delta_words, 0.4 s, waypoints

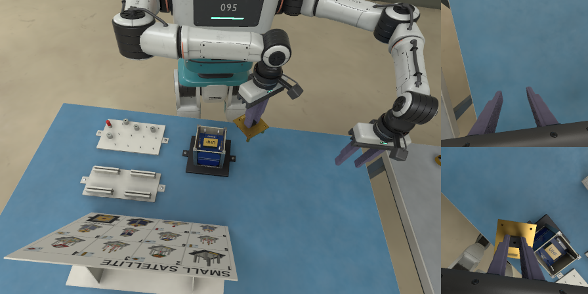R 146 574 441, 0 100 0, -81 0 -58, 21. L 451 615 333, 0 100 0, -100 0 8, 52. Base. Camera 1603, 7 86 51, 100 -8 0

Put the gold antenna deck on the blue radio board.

R left 90 up 20 near 20 cw 25 tipleft 1 close 21 L left 1 away 1 tipaway 0 B500500500
